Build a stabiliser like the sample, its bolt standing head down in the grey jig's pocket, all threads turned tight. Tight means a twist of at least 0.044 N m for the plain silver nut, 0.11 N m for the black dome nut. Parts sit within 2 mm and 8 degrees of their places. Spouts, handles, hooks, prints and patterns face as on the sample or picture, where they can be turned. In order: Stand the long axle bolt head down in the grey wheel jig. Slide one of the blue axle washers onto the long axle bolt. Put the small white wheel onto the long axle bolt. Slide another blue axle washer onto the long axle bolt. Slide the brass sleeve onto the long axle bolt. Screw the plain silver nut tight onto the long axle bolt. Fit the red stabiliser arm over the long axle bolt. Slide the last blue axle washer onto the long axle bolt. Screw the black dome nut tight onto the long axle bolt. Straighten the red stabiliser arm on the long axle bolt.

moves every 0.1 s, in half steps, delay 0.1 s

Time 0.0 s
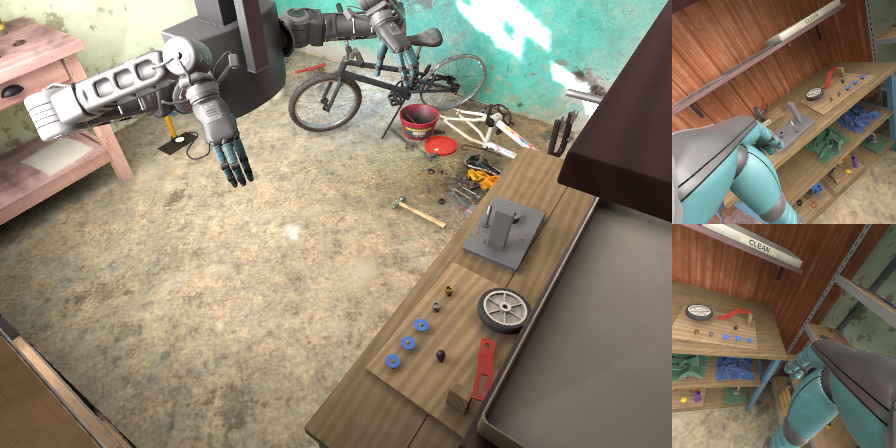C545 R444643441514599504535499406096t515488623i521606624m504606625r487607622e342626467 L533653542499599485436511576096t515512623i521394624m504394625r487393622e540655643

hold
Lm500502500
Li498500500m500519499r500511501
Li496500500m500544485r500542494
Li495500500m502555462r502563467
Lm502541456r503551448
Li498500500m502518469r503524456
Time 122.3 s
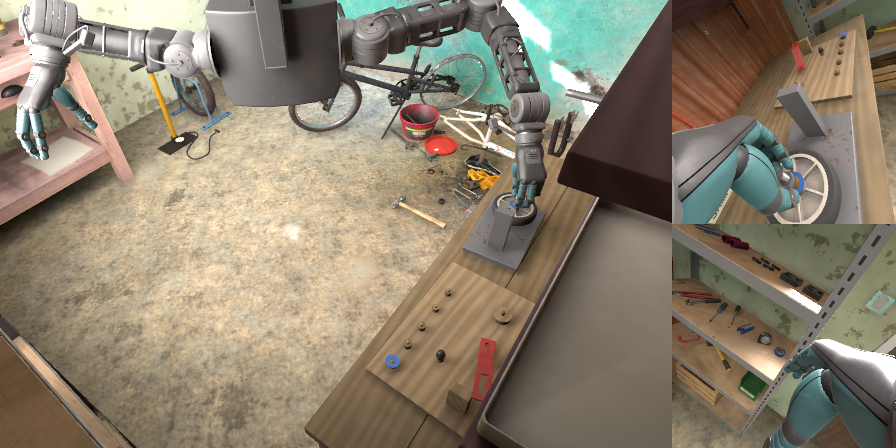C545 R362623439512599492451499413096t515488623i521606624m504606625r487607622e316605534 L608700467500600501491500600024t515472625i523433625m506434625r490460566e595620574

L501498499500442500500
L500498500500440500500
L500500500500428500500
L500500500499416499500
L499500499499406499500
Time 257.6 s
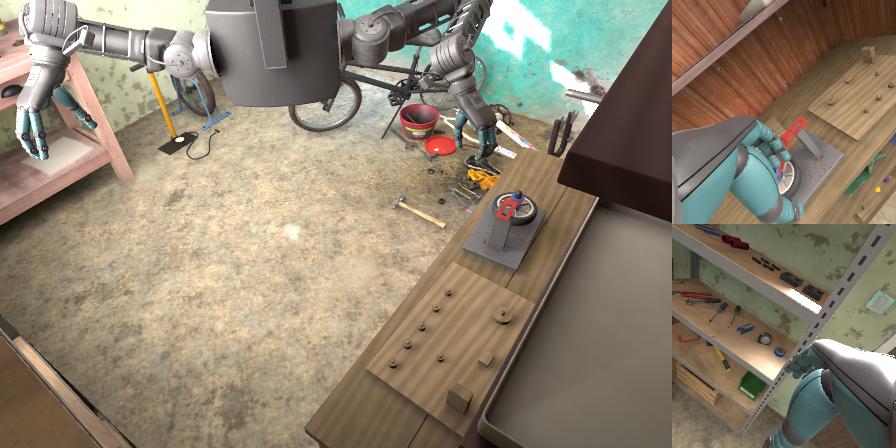C545 R362623439512599492451499413096t515488623i521606624m504606625r487607622e316605534 L575668477500600500438500578050t515485625i524421625m507421625r490460566e590612582

hold
hold
hold
hold
hold
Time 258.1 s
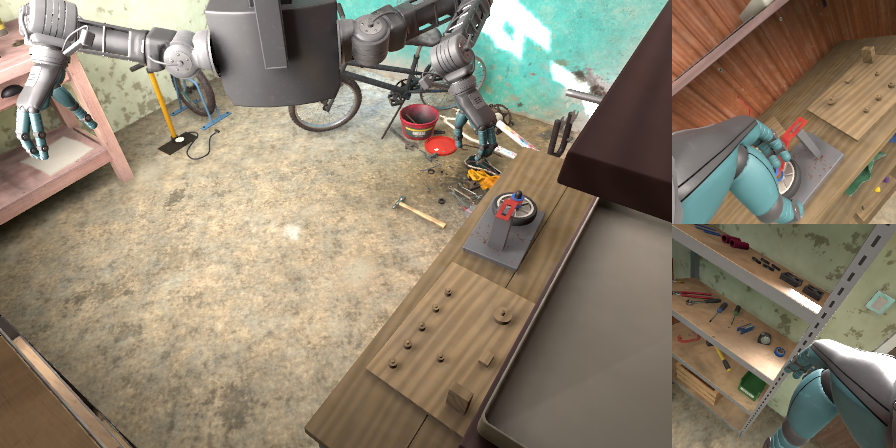C545 R362623439512599492451499413096t515488623i521606624m504606625r487607622e316605534 L575668477501600500438500578050t515485625i524421625m507421625r490460566e590612582

done
